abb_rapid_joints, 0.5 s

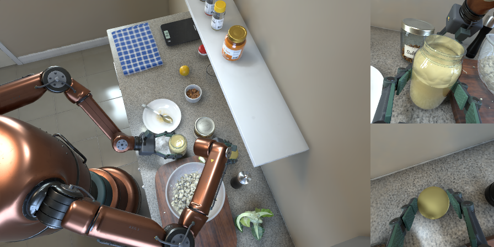R joints 10 73 -9 90 -136 70 59, 542 -656 26, 38 -42 -82, -74 -67 0, 71. L joints 88 -5 -114 83 -10 -45 -58, 443 -415 59, 48 -77 -41, -85 -53 0, 86. Torso joints 483. Camera 177 -589 1156, 32 17 -93, 47 -88 1
T_ROB_R: MoveAbsJ [10.3,72.8,-9.1,89.7,-136.1,69.7,58.8], vmax, fine, tool0;
T_ROB_R: g_MoveTo 70.5;
T_ROB_L: MoveAbsJ [88.3,-4.6,-113.5,82.7,-9.9,-44.9,-58.1], vmax, fine, tool0;
T_ROB_L: g_MoveTo 86.3;
Set_torso [482.5];

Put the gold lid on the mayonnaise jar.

T_ROB_R: MoveAbsJ [9.5,75.3,-7.4,92.8,-134.0,72.0,59.8], vmax, fine, tool0;
T_ROB_R: g_MoveTo 61.4;
T_ROB_L: MoveAbsJ [88.3,-4.6,-113.6,82.7,-9.9,-44.9,-58.1], vmax, fine, tool0;
T_ROB_L: g_MoveTo 76.8;
